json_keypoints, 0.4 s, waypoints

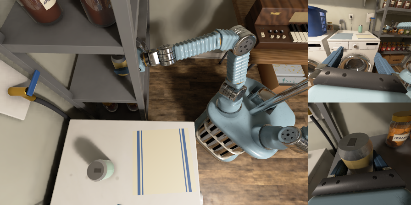R 512 -651 77, 67 -67 -31, -71 -70 0, 68. L 352 299 109, 60 -79 -7, -79 -59 -13, 94. Camera 689 -245 645, -27 -26 -93, -72 69 1
{"right": {"points": [432.0, -570.3, 115.1, 543.5, -620.2, 77.3, 481.0, -682.2, 77.5]}, "left": {"points": [279.5, 394.6, 117.4, 306.8, 265.6, 101.6, 397.3, 333.3, 116.4]}}

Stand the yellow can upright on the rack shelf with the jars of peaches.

{"right": {"points": [432.2, -569.6, 109.0, 543.1, -620.5, 72.5, 482.6, -680.5, 72.0]}, "left": {"points": [279.5, 394.6, 117.2, 306.8, 265.5, 101.5, 397.3, 333.1, 116.4]}}
